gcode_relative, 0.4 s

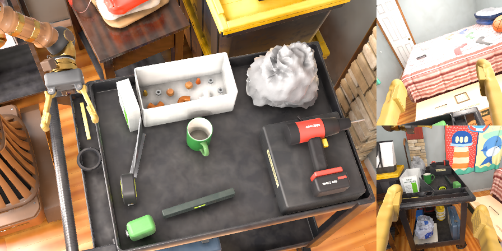R 337 -94 1088, 19 98 -6, 92 -20 -33, 100. L 396 397 1243, 99 -14 -8, -14 -99 -3, 100. Camera 960 453 2438, -36 16 -92, 32 95 4

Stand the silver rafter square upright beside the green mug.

T1 G91 G1 X-0.7 Y-1.0 Z-39.0
T2 G91 G1 X0.2 Y0.0 Z-39.0
